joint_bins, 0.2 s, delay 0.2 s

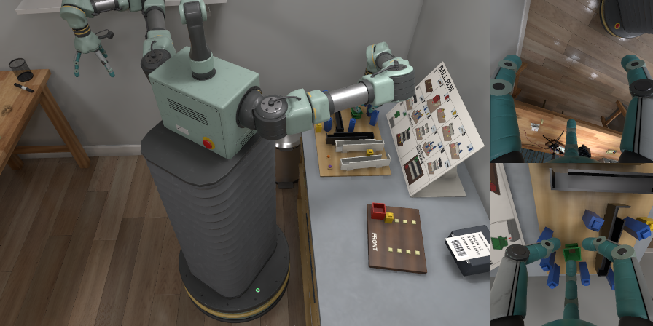R joints 97 44 -116 83 -103 82 97, 548 -307 114, -2 4 -100, -10 99 4, 36, tips 0 -26 147, 23 13 146, -23 13 147. L joints 101 41 72 115 -62 -119 -28, 50 608 279, 0 0 -100, 0 -100 0, 142, tips 0 82 147, 71 -41 147, -71 -41 147. Torso joints 418. Base. Camera -608 -653 1170, 49 42 -77, 58 -81 -7

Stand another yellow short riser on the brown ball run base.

121 105 131 90 133 134 116 65 128 128 128 128 128 128 128 128 128 128 128 128 128 128 128 128 255 128 128 128 128 128 128 128 128 128 128 128 128 128
